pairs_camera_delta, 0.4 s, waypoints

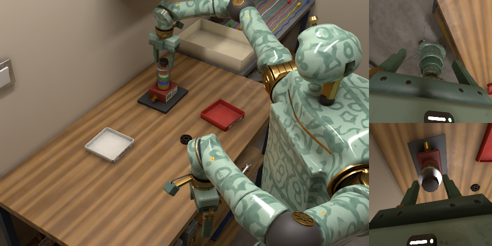R -81 -241 1738, -5 77 64, 88 34 -34, 56. L 39 226 1102, -4 76 64, -22 -64 74, 110. Base. Camera 1118, 4 -76 -64

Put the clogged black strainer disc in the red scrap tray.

R: position x=+7 y=-3 z=-31 rotation rx=+3.6 ry=-9.3 rz=-9.2 grip=+11 | L: position x=+0 y=+0 z=+0 | base forward=+0 left=+0 turn_left=+0.0
